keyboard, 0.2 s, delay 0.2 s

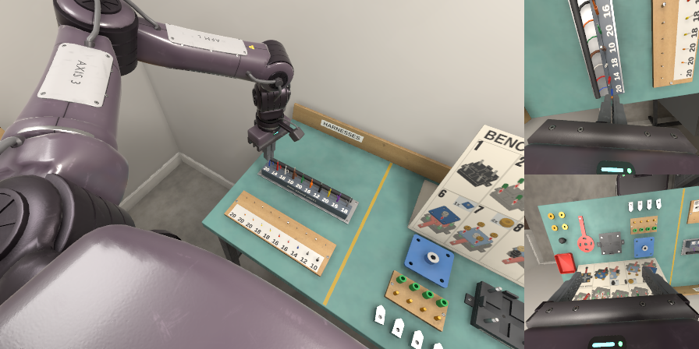R 533 319 75, 0 100 0, -82 0 57, 110. L 18 559 469, 0 100 0, -76 0 -66, 3. Base. Head 35 54. Camera 641, 0 81 58, 100 0 0

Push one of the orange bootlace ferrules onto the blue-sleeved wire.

R> s1 L> z14
